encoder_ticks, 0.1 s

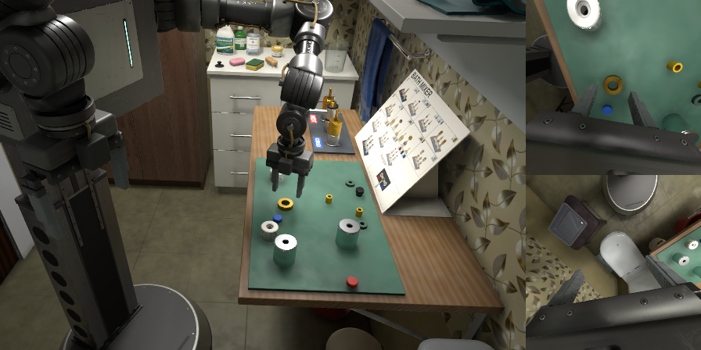R joints 142 38 -125 144 -59 25 -170, 351 -260 1210, 0 0 -100, 0 100 0, 110. L joints 87 32 -113 110 -68 -10 80, 459 232 945, 0 1 -100, 100 8 0, 56. Torso joints 862. Base. Camera 740 -531 1561, -34 74 -58, 90 44 4
3667,2484,631,3681,1374,2327,109,110,3043,2415,767,3296,1270,1935,2964,56,862,0,0,2048

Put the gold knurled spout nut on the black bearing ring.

3667,2484,631,3681,1374,2327,110,110,3042,2415,769,3298,1272,1929,2972,56,862,0,0,2048
